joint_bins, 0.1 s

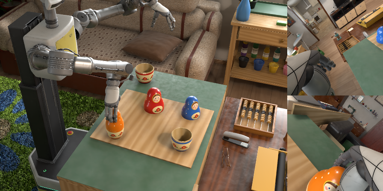R joints 110 66 -113 113 -95 93 -37, 514 -310 143, -1 -2 -100, 17 -98 1, 56, tips 13 13 134, 25 85 135, 6 87 135, -11 79 131. L joints 53 72 -16 126 73 -101 54, 580 343 316, 0 0 -100, -100 0 0, 104, tips 9 10 133, 25 -112 135, 6 -113 135, -11 -113 131. Torso joints 692. Base. Camera 1040 -1551 1297, -23 76 -61, 96 29 -1

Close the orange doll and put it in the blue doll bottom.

128 128 128 128 128 128 128 102 128 128 128 128 128 128 128 128 128 128 128 128 128 128 128 128 128 128 128 255 128 128 128 128 128 128 128 128 128 128 128 128 128 128 128 128
